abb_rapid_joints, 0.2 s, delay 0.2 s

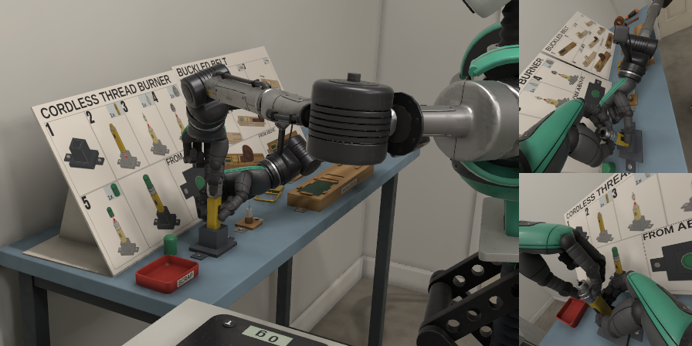R joints 56 28 -70 101 -159 29 -70, 523 132 65, 2 90 -43, 100 -3 -1, 14, tips 15 32 124, 23 62 125, 6 61 125, -10 43 56, -22 42 51. L joints 107 54 -100 98 113 -54 -31, 523 138 120, 0 1 -100, -38 92 1, 18, tips 13 -31 123, 24 -64 125, 6 -64 124, -10 -40 62, -21 -40 56. Torso joints 239. Camera 92 1262 530, 28 -91 -31, -95 -31 3
T_ROB_R: MoveAbsJ [55.5,28.3,-70.4,101.2,-158.9,29.3,-70.2], vmax, fine, tool0;
T_ROB_R: g_MoveTo 14.4;
T_ROB_R: Set_thumb [15.0,32.0,123.9];
T_ROB_R: Set_index [23.1,61.6,125.1];
T_ROB_R: Set_middle [6.3,61.3,125.2];
T_ROB_R: Set_ring [-10.0,43.5,55.6];
T_ROB_R: Set_little [-22.0,42.0,50.8];
T_ROB_L: MoveAbsJ [106.9,54.5,-100.3,98.5,112.6,-53.9,-30.5], vmax, fine, tool0;
T_ROB_L: g_MoveTo 17.8;
T_ROB_L: Set_thumb [13.0,-31.3,123.3];
T_ROB_L: Set_index [23.9,-64.5,124.7];
T_ROB_L: Set_middle [5.8,-63.8,124.3];
T_ROB_L: Set_ring [-9.7,-40.0,62.3];
T_ROB_L: Set_little [-20.9,-39.5,56.4];
Set_torso [239.0];

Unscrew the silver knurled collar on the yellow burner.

T_ROB_R: MoveAbsJ [55.2,28.2,-70.7,100.6,-159.1,28.7,-70.4], vmax, fine, tool0;
T_ROB_R: g_MoveTo 0.0;
T_ROB_R: Set_thumb [13.0,58.1,112.9];
T_ROB_R: Set_index [21.2,47.0,119.4];
T_ROB_R: Set_middle [5.3,47.3,119.2];
T_ROB_R: Set_ring [-10.1,43.7,55.4];
T_ROB_R: Set_little [-21.6,42.0,50.8];
T_ROB_L: MoveAbsJ [116.9,55.9,-111.3,113.7,76.3,-49.8,38.1], vmax, fine, tool0;
T_ROB_L: g_MoveTo 2.9;
T_ROB_L: Set_thumb [18.2,-49.8,117.3];
T_ROB_L: Set_index [22.6,-54.6,122.0];
T_ROB_L: Set_middle [5.6,-54.5,121.1];
T_ROB_L: Set_ring [-9.7,-40.0,58.4];
T_ROB_L: Set_little [-20.9,-39.9,53.7];
Set_torso [241.0];
